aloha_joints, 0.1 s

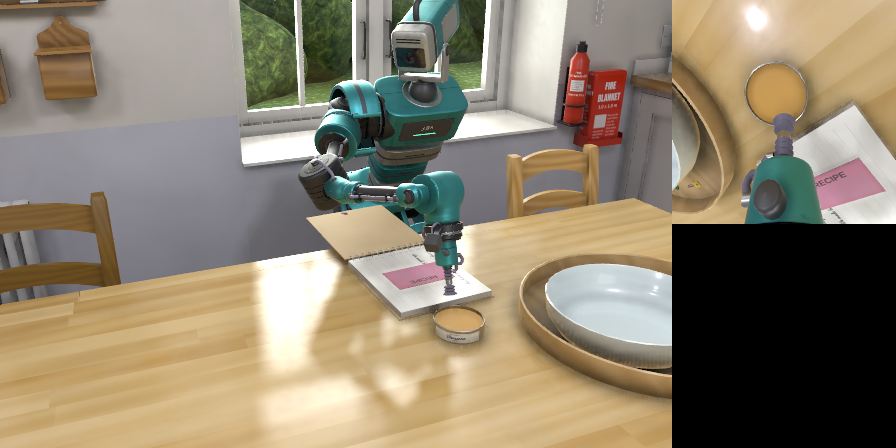R joints 107 33 -57 60 -121 85 46, 641 -209 61, 32 -1 -95, -41 -90 -13, 40. Torso joints 301. Camera 1495 -713 606, -87 30 -38, 33 94 -2
[1.862, 0.573, -1.001, 1.050, -2.117, 1.488, 0.802, 1.00, 0.301]

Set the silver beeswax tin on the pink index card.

[1.877, 0.555, -1.001, 1.011, -2.107, 1.514, 0.782, 1.00, 0.301]
